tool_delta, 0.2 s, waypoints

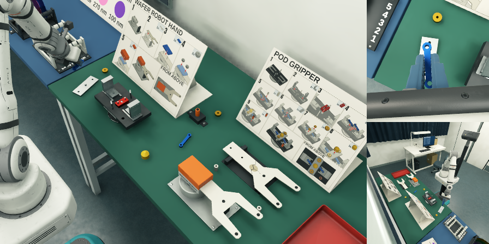R -400 998 1149, 19 86 47, 94 -3 -34, 9. Base. Camera 1142, 0 76 65, 100 0 0

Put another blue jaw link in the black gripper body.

R496532489511498486492 B500500500
